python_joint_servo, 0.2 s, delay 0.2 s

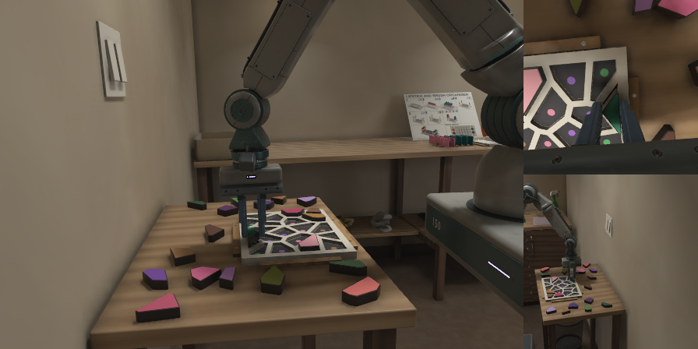R joints 2 34 -7 114 7 33 -108, 518 -61 41, -1 0 -100, 100 8 -1, 21. Torso joints 494. Base. Camera 494 641 288, 1 -98 -20, -100 0 -3
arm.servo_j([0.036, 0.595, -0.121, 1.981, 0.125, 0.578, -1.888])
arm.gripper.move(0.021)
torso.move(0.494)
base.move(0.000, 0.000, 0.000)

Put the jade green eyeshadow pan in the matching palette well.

arm.servo_j([0.038, 0.611, -0.116, 1.982, 0.127, 0.562, -1.888])
arm.gripper.move(0.015)
